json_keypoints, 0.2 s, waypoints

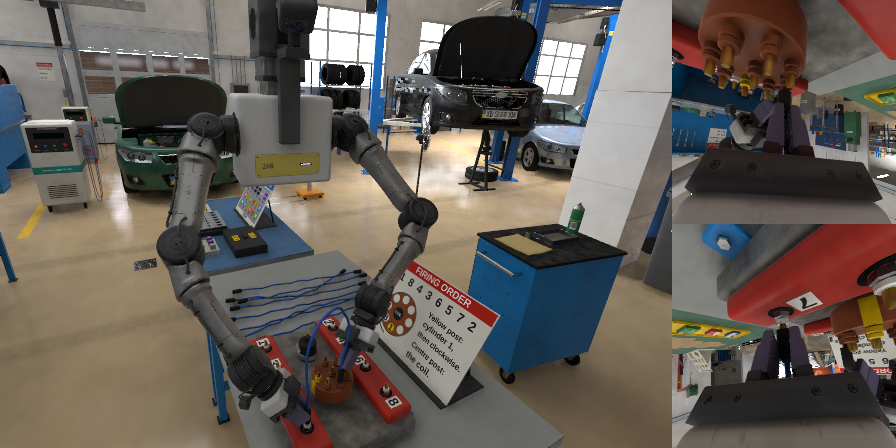R 599 -117 131, 25 60 -76, -92 38 0, 17. L 536 21 180, 33 -56 -76, 87 50 0, 6. Base. Camera 1182 -300 849, -85 37 -37, 38 92 4
{"right": {"points": [569.2, -188.7, 222.8, 616.3, -124.1, 131.4, 582.5, -110.1, 131.2]}, "left": {"points": [497.3, 88.4, 271.7, 547.5, 27.7, 180.3, 525.3, 14.9, 180.2]}, "base": [0.0, 0.0, 0.000]}

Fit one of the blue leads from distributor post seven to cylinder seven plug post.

{"right": {"points": [568.0, -188.3, 215.3, 607.3, -121.0, 123.5, 588.8, -113.4, 123.4]}, "left": {"points": [497.1, 88.1, 264.9, 543.7, 26.2, 172.8, 526.3, 16.2, 172.9]}, "base": [0.0, -0.2, 0.000]}
